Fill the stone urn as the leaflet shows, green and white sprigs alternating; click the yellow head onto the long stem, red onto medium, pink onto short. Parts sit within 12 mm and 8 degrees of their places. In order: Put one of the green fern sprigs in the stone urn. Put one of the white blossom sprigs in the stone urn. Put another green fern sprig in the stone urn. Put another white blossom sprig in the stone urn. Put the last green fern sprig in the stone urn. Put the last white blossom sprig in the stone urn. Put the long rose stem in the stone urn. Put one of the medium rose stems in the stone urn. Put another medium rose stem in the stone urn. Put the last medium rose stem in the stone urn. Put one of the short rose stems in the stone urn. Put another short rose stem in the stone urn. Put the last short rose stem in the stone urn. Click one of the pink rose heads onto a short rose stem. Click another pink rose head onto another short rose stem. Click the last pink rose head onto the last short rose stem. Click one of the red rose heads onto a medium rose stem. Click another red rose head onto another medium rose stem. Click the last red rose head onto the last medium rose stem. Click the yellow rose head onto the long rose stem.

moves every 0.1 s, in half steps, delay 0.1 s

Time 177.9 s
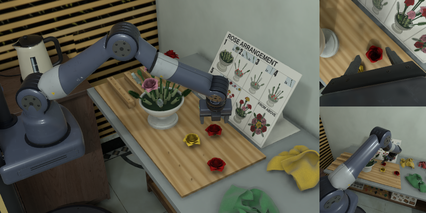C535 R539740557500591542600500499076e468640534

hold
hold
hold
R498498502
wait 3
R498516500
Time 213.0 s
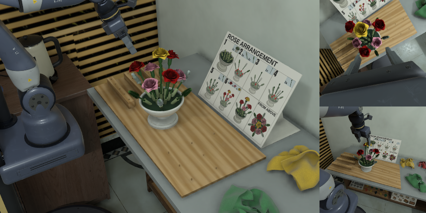C535 R470664569539592509525499403076e370597530

hold
hold
hold
hold
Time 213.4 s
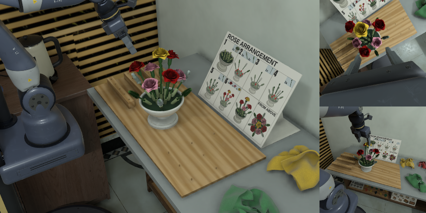C535 R470664569539592509525499403076e370597530

hold
hold
hold
hold
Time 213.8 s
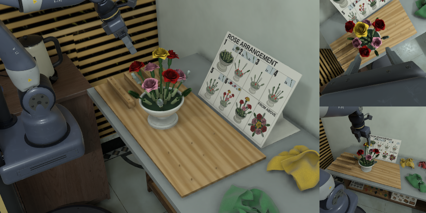C535 R470664569539592509525499403076e370597530

done
